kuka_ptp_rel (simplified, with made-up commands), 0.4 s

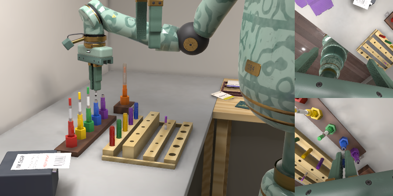R joints 20 22 18 83 144 136 75, 411 -473 937, 0 0 -100, 55 -83 0, 7. L joints 85 6 -84 102 124 -119 136, 346 -42 1139, 0 0 -100, 0 -100 0, 110. Torso joints 475. Base. Camera 506 709 1238, -20 -94 -28, -98 21 2

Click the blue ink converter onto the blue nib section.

R: PTP_REL {A1 0.04, A2 -1.19, A3 1.01, A4 -1.16, A5 -0.04, A6 -2.27, A7 0.32}
R: GRIP(0.0)
